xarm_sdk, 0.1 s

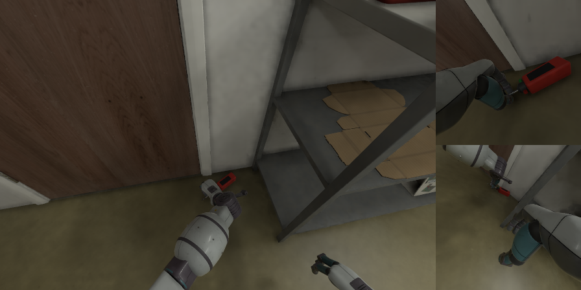R 328 -354 201, 0 0 -100, 96 27 0, 71, tips 21 13 153, 30 103 154, 6 104 155. L 746 -8 27, 16 10 -98, -81 -55 -18, 1, tips 22 -49 152, 30 -70 154, 6 -70 154. Base. Head -6 52. Camera 341 -8 940, 62 -6 -78, -10 -99 0
right.set_servo_cartesian([327.6, -353.5, 201.5, 179.9, -0.2, 105.8])
right.set_gripper_position(504)
right.move_thumb(21.4, 12.6, 153.3)
right.move_index(29.7, 103.5, 154.4)
right.move_middle(5.6, 103.7, 154.6)
left.set_servo_cartesian([745.6, -8.4, 27.0, -169.4, -0.3, -55.8])
left.set_gripper_position(5)
left.move_thumb(21.6, -49.2, 152.2)
left.move_index(30.0, -70.1, 153.7)
left.move_middle(5.6, -70.5, 154.0)
base.move(0.0, 0.0, 0.0)
head.move(-5.8, 51.5)

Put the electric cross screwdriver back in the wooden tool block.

right.set_servo_cartesian([327.6, -353.5, 201.6, 179.9, -0.2, 105.8])
right.set_gripper_position(505)
right.move_thumb(21.5, 12.5, 153.3)
right.move_index(29.7, 103.6, 154.4)
right.move_middle(5.6, 103.6, 154.8)
left.set_servo_cartesian([712.9, 10.5, 27.0, -169.4, 0.4, -48.3])
left.set_gripper_position(0)
left.move_thumb(22.7, -63.0, 147.0)
left.move_index(29.6, -61.9, 150.6)
left.move_middle(5.9, -65.7, 151.8)
head.move(-5.6, 51.6)
